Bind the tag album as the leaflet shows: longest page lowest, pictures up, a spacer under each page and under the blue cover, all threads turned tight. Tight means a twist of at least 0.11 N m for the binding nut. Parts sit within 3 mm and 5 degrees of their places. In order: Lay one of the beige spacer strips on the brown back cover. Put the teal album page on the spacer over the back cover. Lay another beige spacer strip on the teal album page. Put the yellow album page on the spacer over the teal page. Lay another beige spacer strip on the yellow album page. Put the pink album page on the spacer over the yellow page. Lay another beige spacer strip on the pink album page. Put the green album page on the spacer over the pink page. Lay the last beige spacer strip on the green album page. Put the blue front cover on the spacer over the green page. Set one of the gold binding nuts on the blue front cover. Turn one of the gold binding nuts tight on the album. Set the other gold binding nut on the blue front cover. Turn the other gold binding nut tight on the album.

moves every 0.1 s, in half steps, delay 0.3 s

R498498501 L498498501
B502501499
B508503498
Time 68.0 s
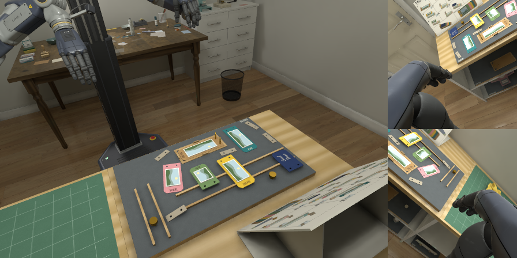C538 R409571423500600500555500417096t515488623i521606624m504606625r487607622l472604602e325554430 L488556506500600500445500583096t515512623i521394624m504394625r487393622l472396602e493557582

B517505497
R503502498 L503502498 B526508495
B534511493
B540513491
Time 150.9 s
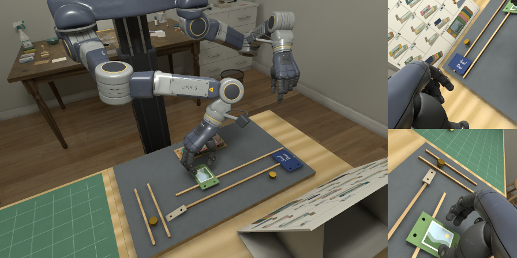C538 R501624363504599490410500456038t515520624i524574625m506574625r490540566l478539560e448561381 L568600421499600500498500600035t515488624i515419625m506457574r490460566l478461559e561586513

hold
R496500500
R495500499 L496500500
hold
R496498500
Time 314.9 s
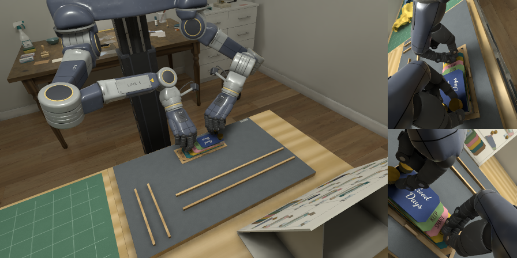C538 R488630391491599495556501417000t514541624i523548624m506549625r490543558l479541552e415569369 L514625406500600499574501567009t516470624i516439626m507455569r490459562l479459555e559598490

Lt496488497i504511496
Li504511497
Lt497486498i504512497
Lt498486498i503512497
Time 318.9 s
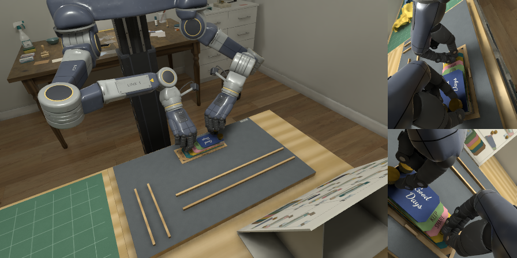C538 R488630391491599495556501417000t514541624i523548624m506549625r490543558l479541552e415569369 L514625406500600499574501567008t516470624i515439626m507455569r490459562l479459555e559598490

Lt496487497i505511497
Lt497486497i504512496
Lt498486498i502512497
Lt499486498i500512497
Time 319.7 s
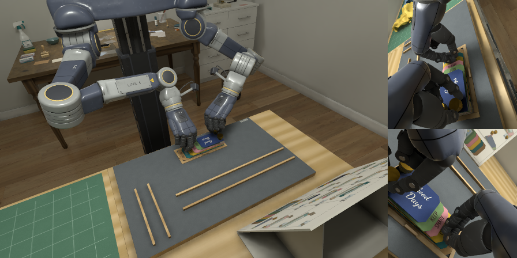C538 R488630391491599495556501417000t514541624i523548624m506549625r490543558l479541552e415569369 L514624406500600499574501567002t504466625i525443626m507455569r490459562l479459555e559597491

Lt503506499i497494500
Lt510508500i490493500
Lt514507500i486494500
Lt512503500i490498500
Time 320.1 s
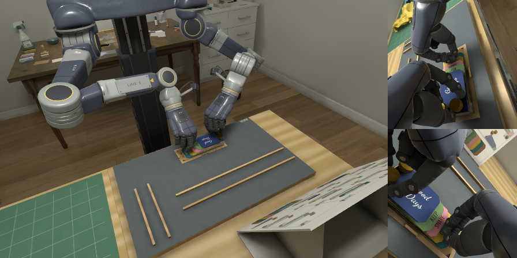C538 R488630391491599495556501417000t514541624i523548624m506549625r490543558l479541552e415569369 L514625406500600499574501567004t500467625i529441626m507455569r490459562l479459555e559598490

Lt507496499i496504499
Lt503490498i501510498
Lt501487497i502512497
Lt498489498i502511498
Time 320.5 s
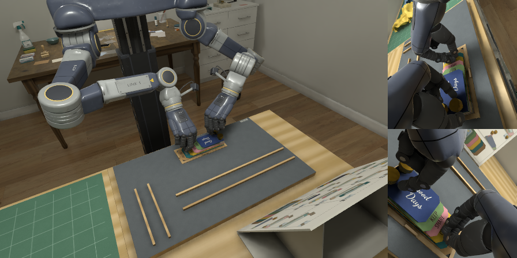C538 R488630391491599495556501417000t514541624i523548624m506549625r490543558l479541552e415569369 L514625406500600499574501567014t515474625i515435626m507455569r490459562l479459555e559598490

Lt497490498
Li502511497
Lt497488497i503511496
Lt496487497i504511496
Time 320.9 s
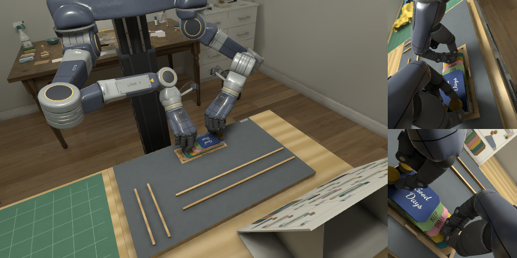C538 R488630391491599495556501417000t514541624i523548624m506549625r490543558l479541552e415569369 L514625406500600499574501567008t515470624i516439626m507455569r490459562l479459555e559598491

Li504511497
Lt497486498i503512497
Lt499486498i502512497
Lt500486498i500512497
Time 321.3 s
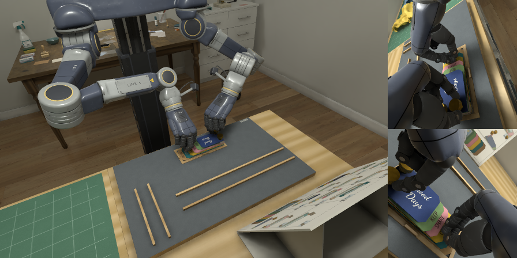C538 R488630391491599495556501417000t514541624i523548624m506549625r490543558l479541552e415569369 L514625406500600499574501567007t510469624i520440626m507455569r490459562l479459555e559598491

Lt496497499i503501500
Lt495500499i504498500
Lt496501500i504496500
Lt500504500i499494500
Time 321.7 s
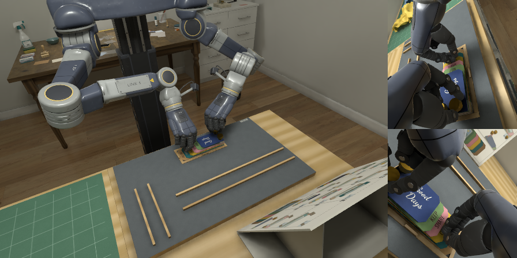C538 R488630391491599495556501417000t514541624i523548624m506549625r490543558l479541552e415569369 L514624406500600499574501567002t504466625i526444626m507455569r490459562l479459555e559597491

Lt507507500i493493500
Lt513507500i487493500
Lt514505500i488496500
Lt509499499i493501499
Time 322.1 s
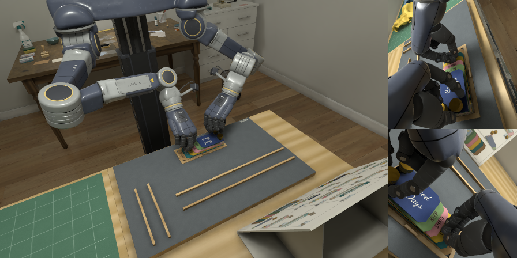C538 R488630391491599495556501417000t514541624i523548624m506549625r490543558l479541552e415569369 L514625406500600499574501567006t501468624i528439626m507455569r490459562l479459555e559598490

Lt504493499i499508499
Lt501488498i501513498
Lt498489498i502512498
hold
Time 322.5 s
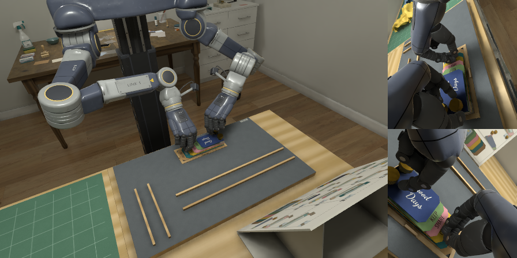C538 R488630391491599495556501417000t514541624i523548624m506549625r490543558l479541552e415569369 L514625406500600499574501567012t516472624i515435626m507455569r490459562l479459555e559598490

Lt497490498
Lt497489497i503511496
Lt496488497i504511496
Lt496487497i504512496
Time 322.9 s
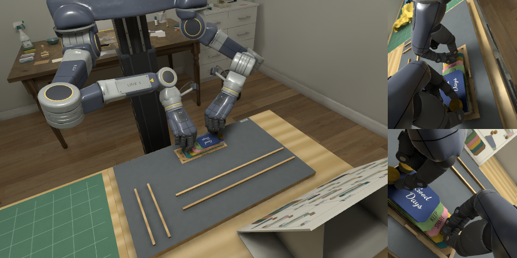C538 R488630391491599495556501417000t514541624i523548624m506549625r490543558l479541552e415569369 L514624406500600499574501567008t515470624i516439626m507455569r490459562l479459555e559598490

Lt497486498i503512497
Lt499486498i503512497
Lt500486498i501512497
Lt497496500i503502500
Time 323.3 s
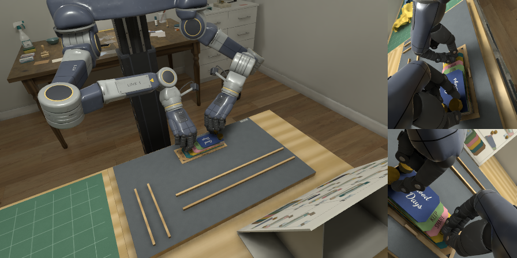C538 R488630391491599495556501417000t514541624i523548624m506549625r490543558l479541552e415569369 L514625406500600499574501567006t509469624i521441626m507455569r490459562l479459555e559598491

Lt496499500i503499500
Lt495501500i504497500
Lt498503499i501496500
Lt505506499i496493500
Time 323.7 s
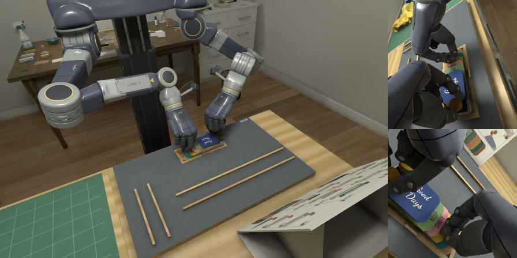C538 R488630391491599495556501417000t514541624i523548624m506549625r490543558l479541552e415569369 L514624406500600499574501567002t503466625i527444626m507455569r490459562l479459555e559597491

L498500501t512507500i490493500
Lt514506500i487494500
Lt511502500i491499500
Lt505495499i496505499
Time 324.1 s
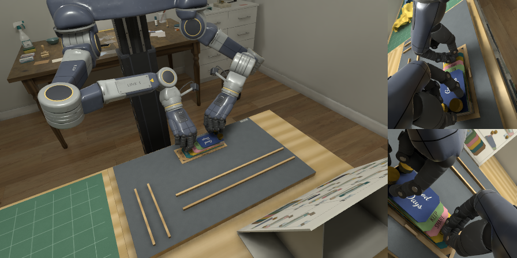C538 R488630391491599495556501417000t514541624i523548624m506549625r490543558l479541552e415569369 L514625406500600499574501567008t503469624i526438626m507455569r490459562l479459555e559598490

Lt502489498i500511498
Lt501488498i502513498
Lt498490498i502511498
Lt497490498
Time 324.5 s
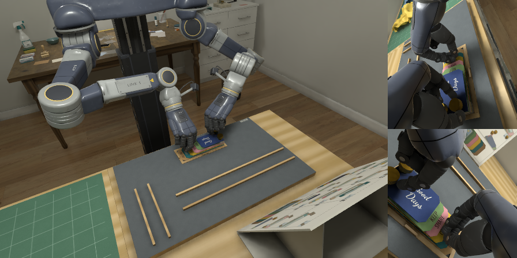C538 R488630391491599495556501417000t514541624i523548624m506549625r490543558l479541552e415569369 L514625406500600499574501567010t516471624i515437626m507455569r490459562l479459555e559598491

Lt497489497i503511496
Lt496488497
Lt496488497i504511496
Lt497487498i504512497
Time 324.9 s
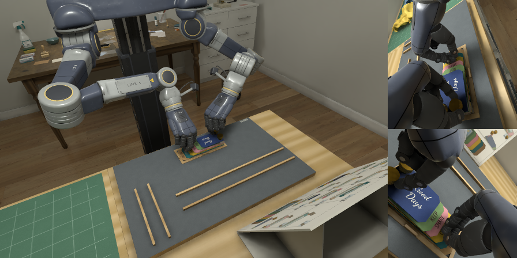C538 R488630391491599495556501417000t514541624i523548624m506549625r490543558l479541552e415569369 L514625406500600499574501567008t515470624i516439626m507455569r490459562l479459555e559598491

Lt497486498i503512497
Lt499486498i501512497
Lt501486498i500512497
Lt496498500i503501500
